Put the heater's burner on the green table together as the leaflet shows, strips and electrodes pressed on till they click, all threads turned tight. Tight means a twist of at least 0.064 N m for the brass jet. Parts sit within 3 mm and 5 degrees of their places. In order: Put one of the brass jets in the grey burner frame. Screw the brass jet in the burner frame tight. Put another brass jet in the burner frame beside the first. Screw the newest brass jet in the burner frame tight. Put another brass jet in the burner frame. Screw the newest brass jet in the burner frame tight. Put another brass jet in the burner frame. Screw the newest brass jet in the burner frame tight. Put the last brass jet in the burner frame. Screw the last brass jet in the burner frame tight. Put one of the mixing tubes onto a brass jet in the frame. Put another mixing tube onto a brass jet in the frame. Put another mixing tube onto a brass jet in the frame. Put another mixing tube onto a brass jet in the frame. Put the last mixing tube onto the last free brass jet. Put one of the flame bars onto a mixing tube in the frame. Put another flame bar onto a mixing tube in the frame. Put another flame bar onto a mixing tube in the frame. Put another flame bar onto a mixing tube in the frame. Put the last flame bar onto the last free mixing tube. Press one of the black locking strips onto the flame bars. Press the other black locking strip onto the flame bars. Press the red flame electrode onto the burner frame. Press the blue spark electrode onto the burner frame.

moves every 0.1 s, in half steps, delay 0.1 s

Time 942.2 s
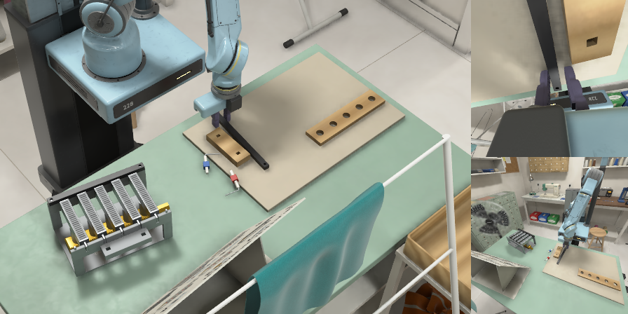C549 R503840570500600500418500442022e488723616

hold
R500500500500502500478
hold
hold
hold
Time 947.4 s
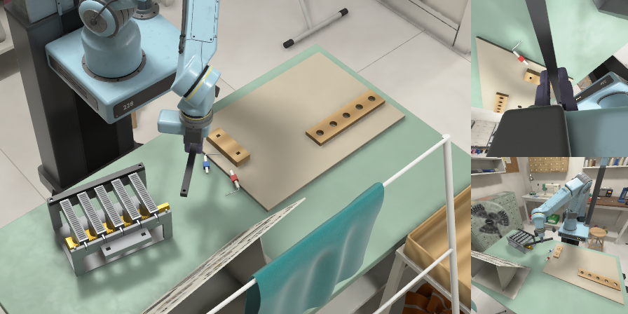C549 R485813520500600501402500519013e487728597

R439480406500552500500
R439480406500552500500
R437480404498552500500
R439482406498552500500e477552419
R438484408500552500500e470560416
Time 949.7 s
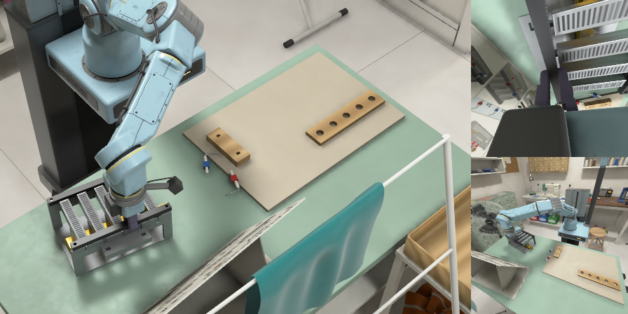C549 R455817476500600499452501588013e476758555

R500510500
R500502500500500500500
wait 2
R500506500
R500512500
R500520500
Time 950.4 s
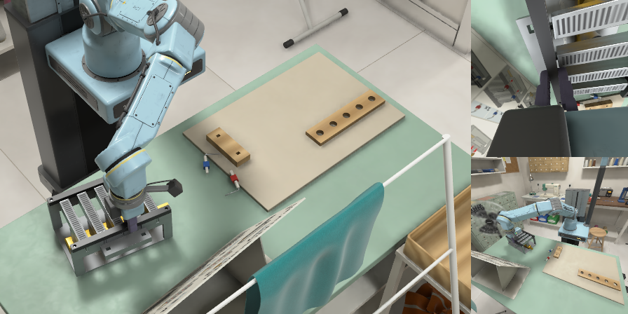C549 R455819476500600500453500588013e476758555

R500526500
hold
hold
R502518500
R502510500
R502504500
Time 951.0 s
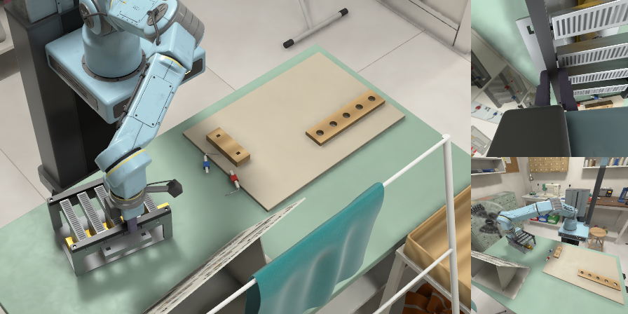C549 R455819476500600499453501588013e476758555

R502498500
R500496500
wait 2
R502496500502500500510
R502496500502500500509
R500498500500500500500
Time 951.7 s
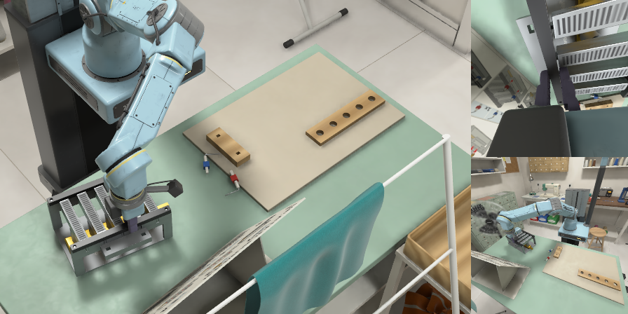C549 R456818476500600500453500588019e476758555

hold
R500496500
R500484498
R502464498
R506442503500504502500
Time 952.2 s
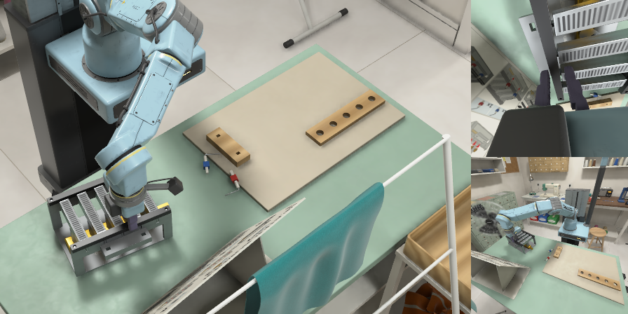C549 R455816476500600500453500588022e476757555

R523444520501524508500e523486522
R553472545503554517500e568506540
R576502564506574523500e594528546
R583516571510584526500
R583522573514586527500
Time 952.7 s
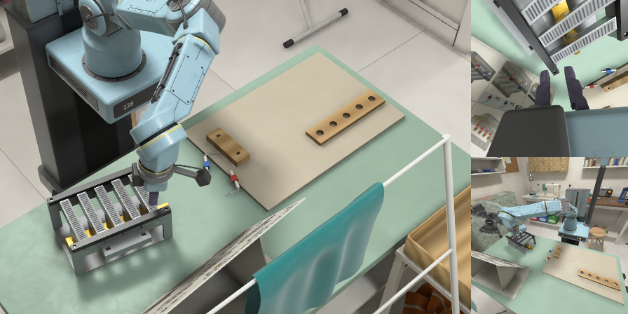C549 R468808486488599506494494600022e487757563

R585526573518586523500
R587526575523586520500
R585526575526586516500
R583528573526584513500
R583534573527582507500e512506510
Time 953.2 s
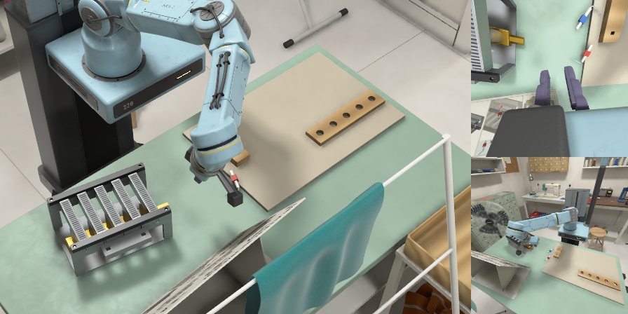C549 R491814506486592537570483570022e501768569

R569544560524568502500e508498512
R548558543518548499500e513512508
R528560525511526498500e515524505
R511544510504510499500e512524502
R502524502e508518499
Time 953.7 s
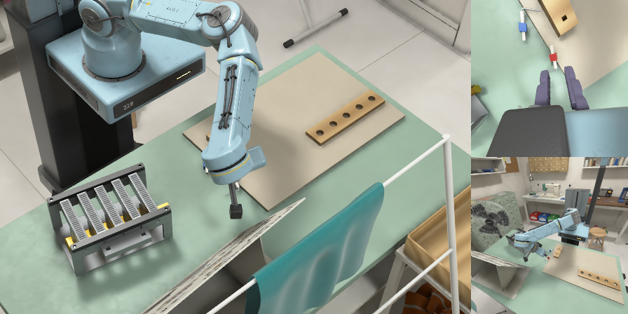C549 R505827518506584553593476528022e505771571

R500510500
hold
hold
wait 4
R499508506
R500518512
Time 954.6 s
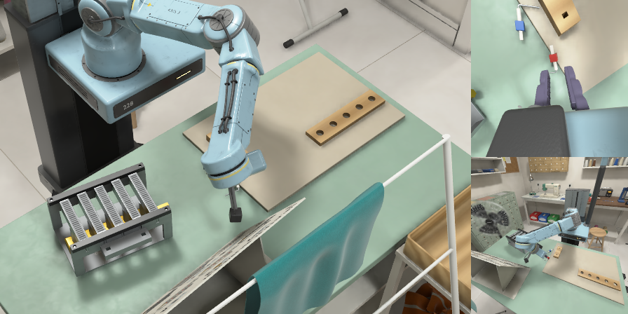C549 R505829518506584553593475528022e506774571

R503532521500498500500
R502540525500496500500
R502534523
R502522514
R501510506
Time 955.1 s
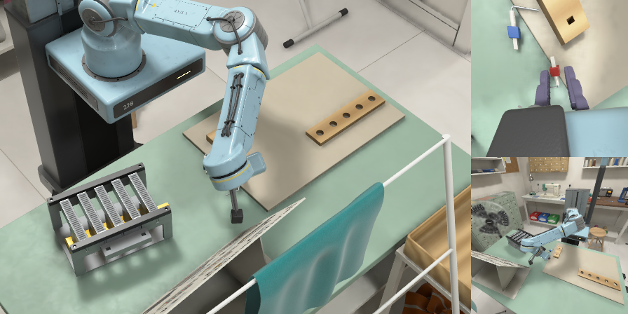C549 R506838523505584554592475529022e511778575

R502504502
hold
R502500500500500500478
hold
hold
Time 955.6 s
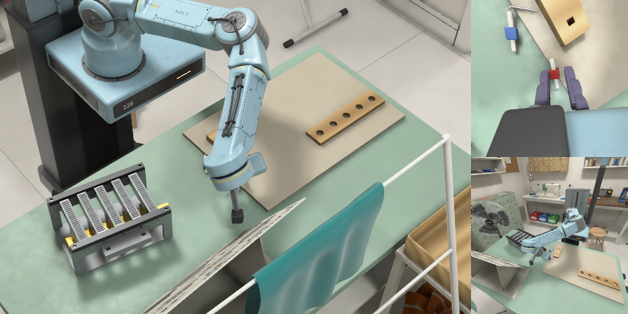C549 R506839524505584554592475529019e512779576

hold
hold
hold
hold
hold
R500486500500498500500
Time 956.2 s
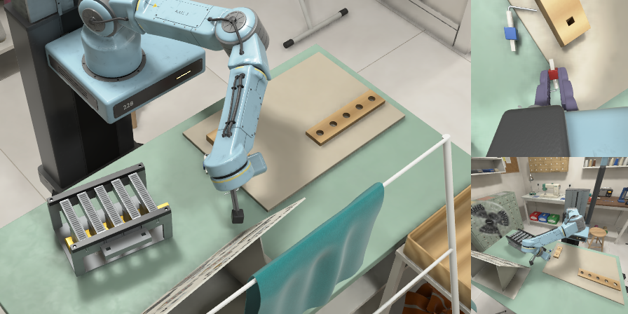C549 R506839524505584554592475529013e512779576

R500472502500494500500
R499454504492478499500
R501444506487458496500
R503460509481438491500
R503482509476422486500
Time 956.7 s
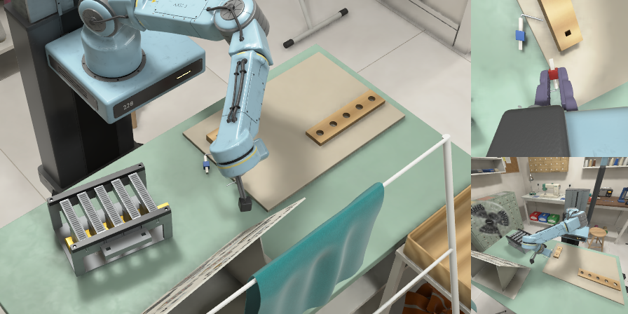C549 R506830525498587549586476546013e512771580

R502496511477416482500
R502498512479416478500e516470562
R502502511484416473500e505464554
R502500511491416472500e491452539
R500500510495414471500
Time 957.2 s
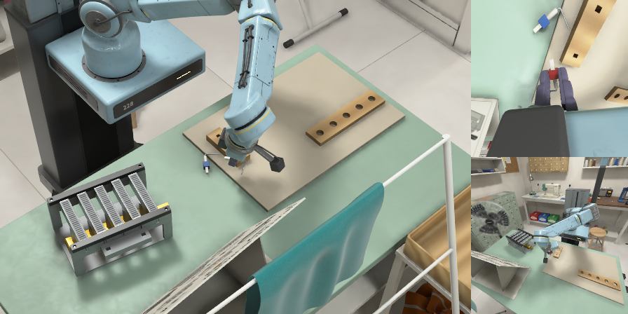C549 R507828528487596523523480595013e516762596

R502500512499416469500
R502500511505416470500
R502498511511416471500
R502500511516414474500
R502500511520414477500e458476460
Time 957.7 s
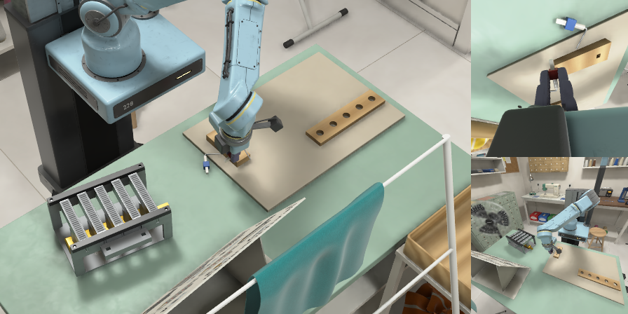C549 R507828531500598519441484579013e506746596

R502500511524414480500e465492458
R502500512527414484500e469500454
R502498511530412491500e477510456
R502500511531412495500e489518460
R502502512531412499500e501526468
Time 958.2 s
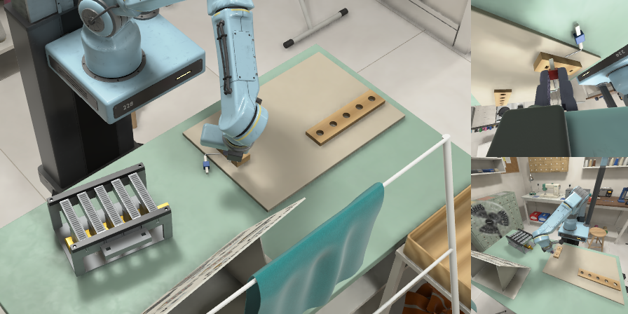C549 R508828534491591540401488506013e496744584

R500502512530412505500e512530480
R502502512529410511500e520532491
R502500511528410515500e528528505
R500500512525410520500e537524522
R502500512520410526500
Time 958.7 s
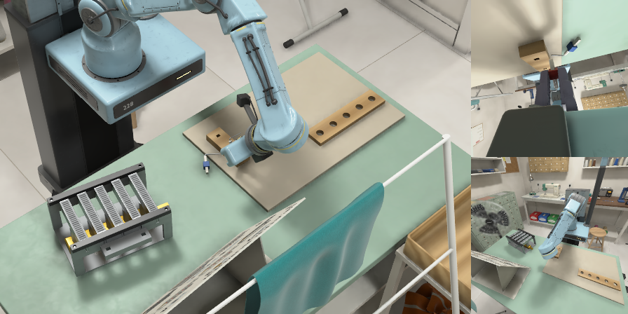C549 R508828537450577540432493427013e499751580

R502502512513410529500
R502500511509408530500
R500500510505408531500
R500500512499412530500
R502500511495418528500
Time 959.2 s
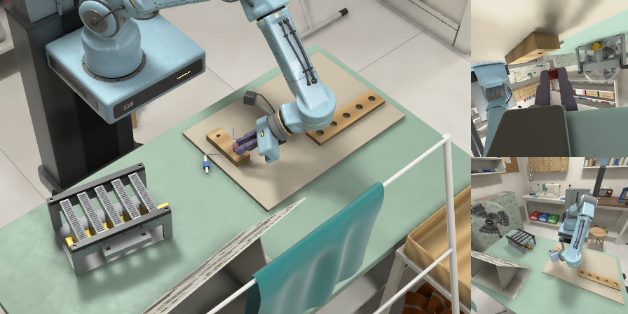C549 R509828539417555489511498401013e509752595

R502500511494428523500
R501500506493450515500
R499500504495470507500
R498500502497486504500
hold
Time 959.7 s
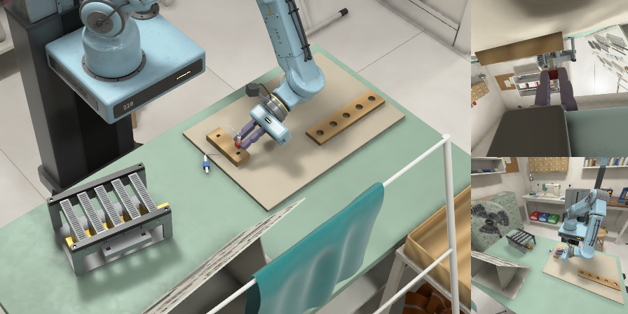C549 R509828542428539442563501422013e511747611

R500500500
hold
hold
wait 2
R500508500500500498500
R500516500
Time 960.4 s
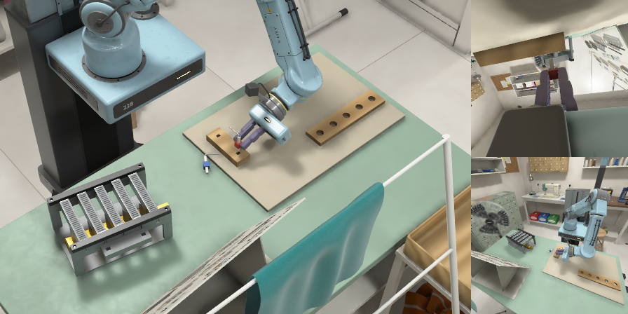C549 R509828542429538441564501423013e511746611

R498520500
R500520500
R500518500
R498514498
R500506500
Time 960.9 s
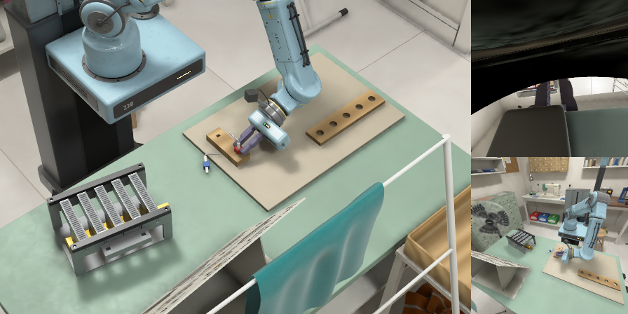C549 R509833542429539441564501423013e513749610

hold
hold
hold
R500500500500500500510
R500500500500500500509
hold
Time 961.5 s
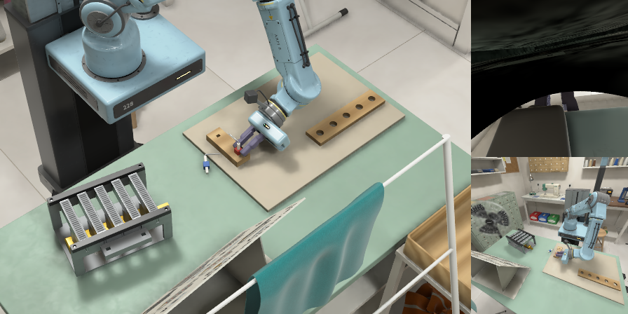C549 R509833542429539441564500423017e513750610

R500500500
hold
hold
R507496509
R517490519
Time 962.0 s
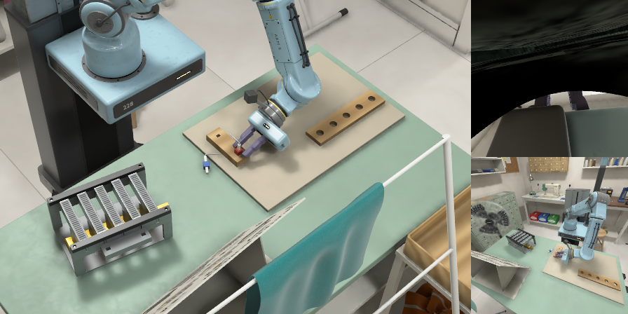C549 R509833542429539441564500423022e513750610

R533478532503506494500
R543472536508516489500
R529476521516536476500
R506486501520556465500
R494490489519566457500
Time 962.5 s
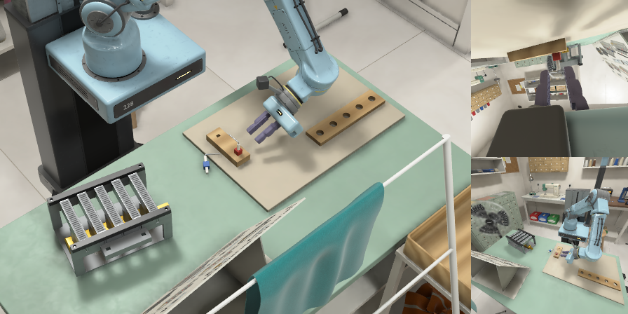C549 R517828549426553459548500412022e511746611

R492490488516568452500
R492490488509568449500
R490492486502568450500
R492492488496568451500
R490492486490566452500
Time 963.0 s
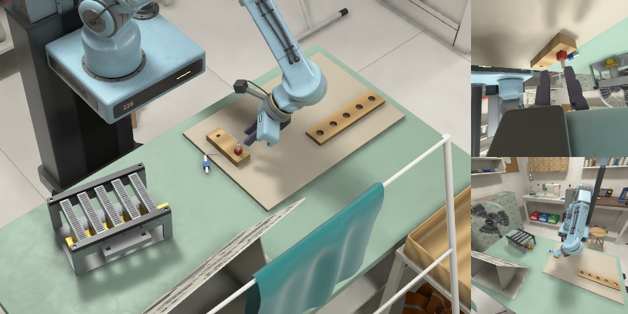C549 R515826546448585506486499401022e497739594

R490490488484566453500
R492490488479566456500
R492492488476560461500
R493494491477550470500
R495494493483534481500
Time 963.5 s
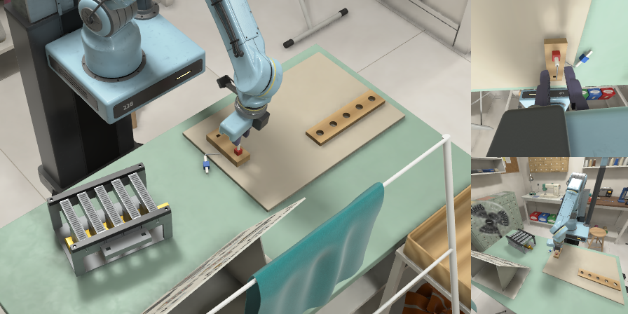C549 R512824543492599507433500426022e481726593

R499496496488520490500
R500498498495510495500
hold
R500500500500500500500
hold
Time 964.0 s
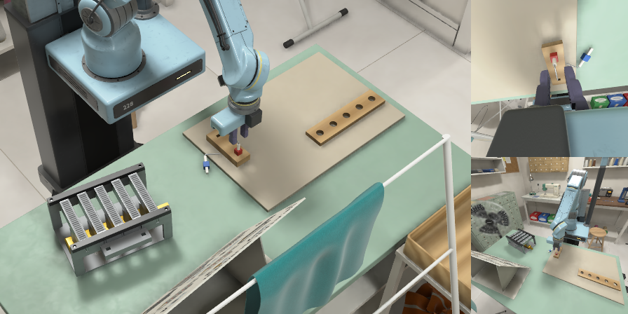C549 R512823542500600500423500436022e478723597

hold
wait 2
R500512500500504500500
R500526500500506500500
R500542498
R498550500
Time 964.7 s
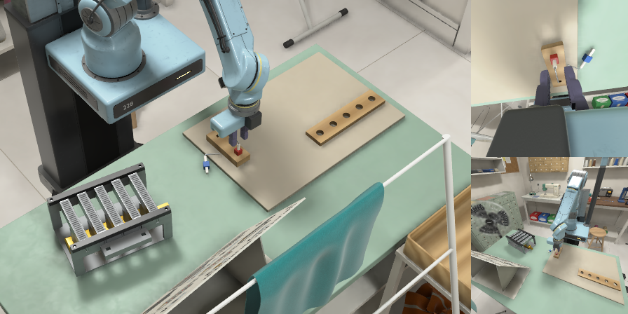C549 R512826542500600500422500437022e479724596

R500544500
R500528500
R498514500
R498504498
hold
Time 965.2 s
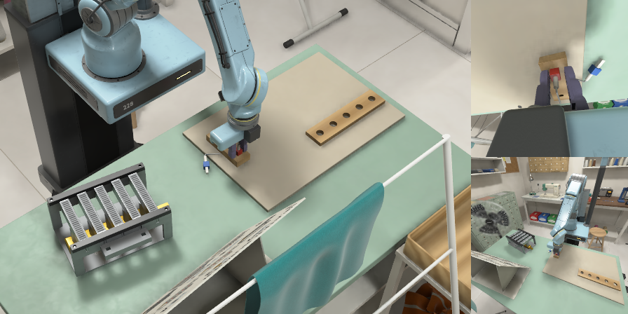C549 R512835542500600500422500438022e482728592

hold
R500500500500500500478
hold
hold
hold
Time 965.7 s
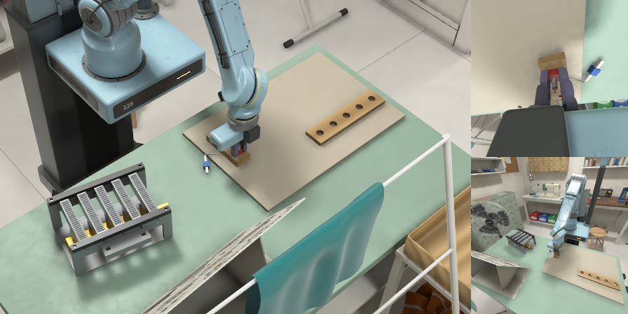C549 R512835542500600500422500438013e482728592

hold
hold
hold
hold
R500488500
R500472500e495488515
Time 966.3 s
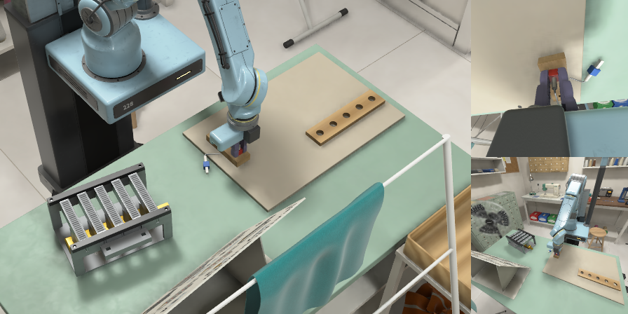C549 R512835542500600500422500438013e482728592

R498452498
R493440491500502500500
R475440465500504500500
R455452442500504500500
R441464419500506500500
